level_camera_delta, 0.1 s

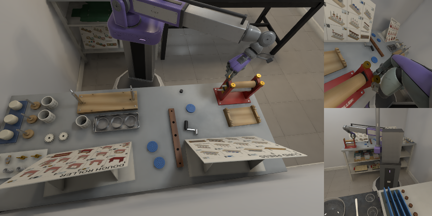R 434 667 527, 0 100 0, -84 0 -54, 16, tips 14 30 122, 23 60 122, 6 62 122, -7 29 65, -17 31 57. Base. Camera 1705, 6 90 43, 100 -7 0

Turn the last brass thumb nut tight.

R499500498500496500487t499500500i499500500m499500500r500500501l501500501 B500500500
